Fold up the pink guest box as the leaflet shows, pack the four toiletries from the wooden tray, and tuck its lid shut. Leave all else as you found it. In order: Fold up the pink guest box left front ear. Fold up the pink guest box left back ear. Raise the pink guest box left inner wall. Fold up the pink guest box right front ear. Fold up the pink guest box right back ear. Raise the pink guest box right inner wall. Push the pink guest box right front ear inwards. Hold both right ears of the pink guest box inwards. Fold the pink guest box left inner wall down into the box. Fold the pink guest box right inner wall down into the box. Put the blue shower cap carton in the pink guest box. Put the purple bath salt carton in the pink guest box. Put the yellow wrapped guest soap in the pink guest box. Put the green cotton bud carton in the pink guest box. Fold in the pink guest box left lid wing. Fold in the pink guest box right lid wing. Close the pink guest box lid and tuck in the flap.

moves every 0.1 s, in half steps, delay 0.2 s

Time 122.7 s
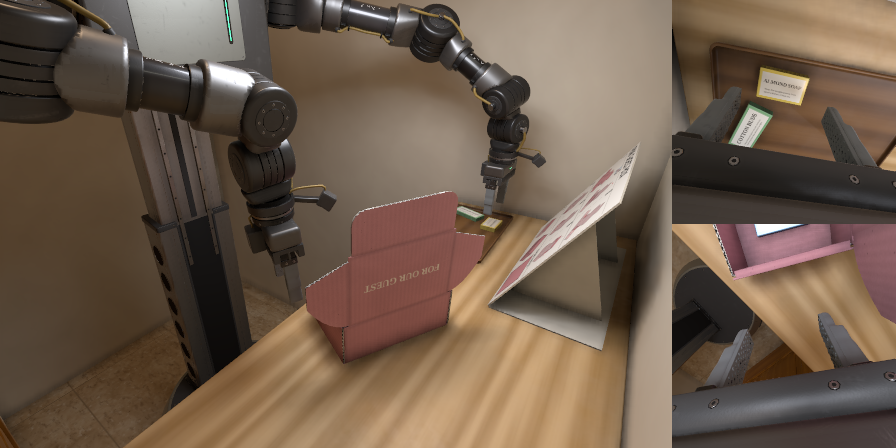C526 R478588379508600504541500409069e429497340 L606604483500600500436500423086e560496505

L500558498
L500538498
L498522500
L500510502
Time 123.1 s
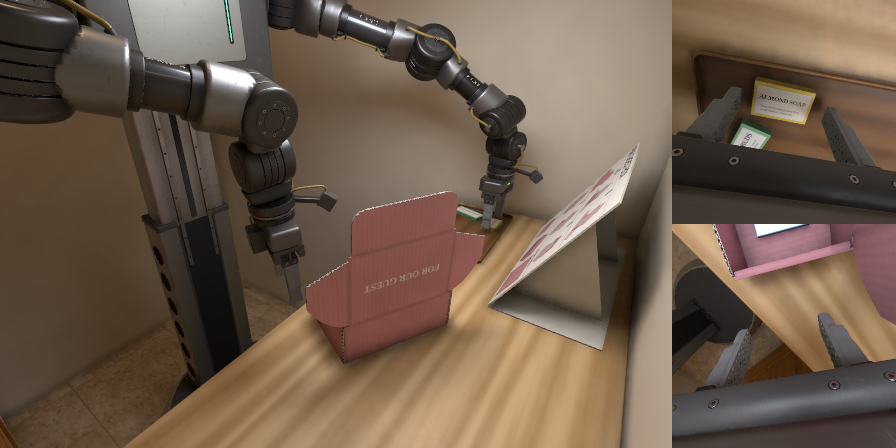C526 R478589378508600504541500409069e429497340 L606616483500600500436500423086e556508498

L500504500
hold
hold
L500500500500500500477
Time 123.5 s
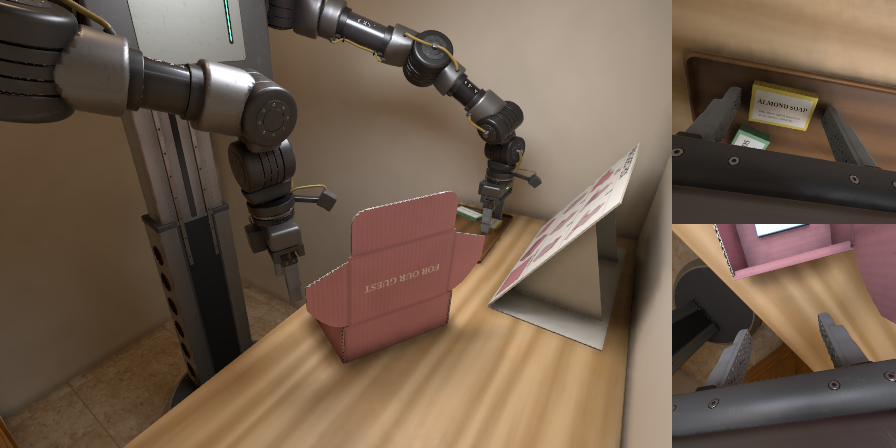C526 R478589378508600504541500409069e429497340 L606617483500600500436500423086e556509498

hold
hold
hold
hold
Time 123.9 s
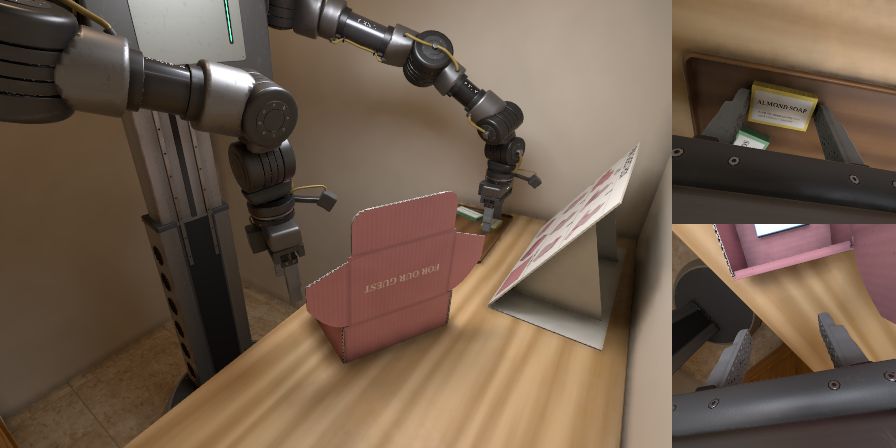C526 R478589378508600504541500409069e429497340 L606617483500600500436500423063e556509498

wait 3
L500500502500500500523
L500496502
L500480500
L500462498
L502438500
